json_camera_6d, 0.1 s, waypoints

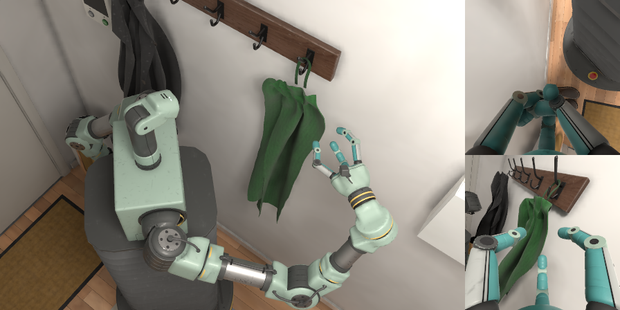R 246 -33 1214, -35 -82 45, 93 -27 23, 60, tips 0 -39 147, 33 18 147, -32 18 147. L -281 152 2068, 46 35 82, -7 93 -36, 33, tips 0 -32 101, -16 6 125, 14 19 108. Camera 2516, 2 -51 -86
{"right": {"position": [0.246, -0.033, 1.214], "rotation": [0.067, -0.498, -0.865, 0.934, -0.274, 0.230], "gripper": 0.060, "thumb": [0.000, -0.039, 0.147], "index": [0.033, 0.018, 0.147], "middle": [-0.032, 0.018, 0.147]}, "left": {"position": [-0.281, 0.152, 2.068], "rotation": [0.884, -0.108, -0.454, -0.070, 0.931, -0.359], "gripper": 0.033, "thumb": [0.000, -0.032, 0.101], "index": [-0.016, 0.006, 0.125], "middle": [0.014, 0.019, 0.108]}}

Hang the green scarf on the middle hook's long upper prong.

{"right": {"position": [0.255, -0.064, 1.230], "rotation": [0.119, -0.444, -0.888, 0.852, -0.414, 0.322], "gripper": 0.061, "thumb": [0.000, -0.038, 0.147], "index": [0.033, 0.019, 0.147], "middle": [-0.033, 0.019, 0.147]}, "left": {"position": [-0.281, 0.152, 2.068], "rotation": [0.883, -0.109, -0.457, -0.070, 0.931, -0.358], "gripper": 0.017, "thumb": [0.000, -0.006, 0.131], "index": [0.002, 0.001, 0.030], "middle": [0.002, 0.004, 0.025]}}
